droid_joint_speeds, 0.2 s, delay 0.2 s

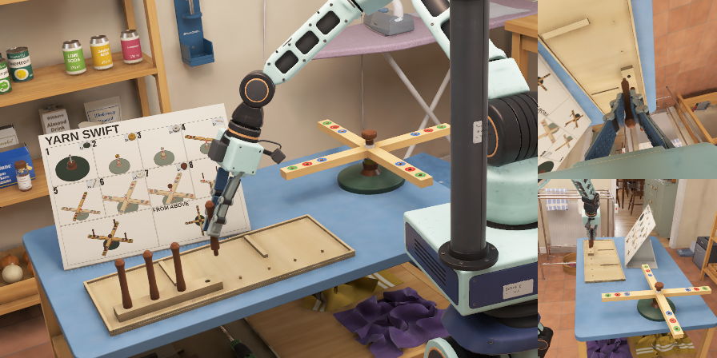R joints -5 49 54 106 -35 28 -29, 352 458 961, -7 43 -90, -98 -18 -1, 13. Torso joints 410. Camera -1073 648 1677, 89 -19 -40, -25 -96 -9

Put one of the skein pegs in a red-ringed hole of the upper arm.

[0.53, -0.33, 0.05, 0.25, 0.22, -0.08, 0.13, 1.00, 0.000]
